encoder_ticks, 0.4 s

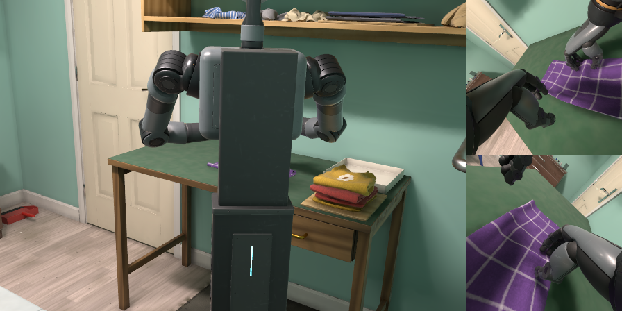R joints 38 25 -38 66 62 -51 -32, 658 -106 17, 2 2 -100, 58 82 3, 35, tips 17 22 123, 26 73 124, 6 75 124, -15 71 121. L joints 35 24 -65 101 2 -91 88, 535 8 94, 4 1 -100, -96 -29 -4, 44, tips 17 -17 123, 26 -77 125, 6 -77 125, -15 -78 121. Torso joints 729. Base. Camera -1264 132 637, 95 -7 -29, -6 -100 3
2479,2334,1615,2804,2750,1469,1685,35,17,22,123,26,73,124,6,75,124,-15,71,121,2447,2320,1313,3197,2072,1012,3054,44,17,-17,123,26,-77,125,6,-77,125,-15,-78,121,729,0,0,2048

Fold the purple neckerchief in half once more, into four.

2478,2333,1616,2801,2753,1473,1679,42,17,16,124,26,75,125,6,75,125,-15,75,121,2447,2320,1313,3196,2073,1012,3053,44,17,-16,123,26,-77,125,6,-77,125,-15,-78,121,729,0,0,2048
